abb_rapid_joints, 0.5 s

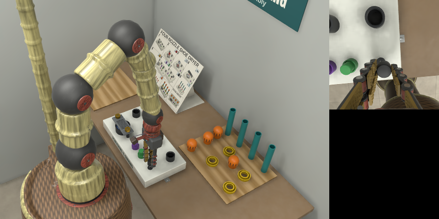R joints -29 6 50 113 1 12 18, 339 172 863, -1 0 -100, 17 -98 0, 30. Torso joints 295. Base. Camera 27 -809 2144, 25 68 -69, 95 -31 4
MoveAbsJ [-28.9,5.5,50.4,112.8,0.7,11.6,18.1], vmax, fine, tool0;
g_MoveTo 29.6;
Set_torso [294.8];
Set_base [0.0,0.0,0.0];

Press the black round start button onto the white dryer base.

MoveAbsJ [-29.9,7.4,51.3,111.3,0.8,10.3,19.0], vmax, fine, tool0;
g_MoveTo 22.4;
Set_base [0.1,-0.1,0.0];
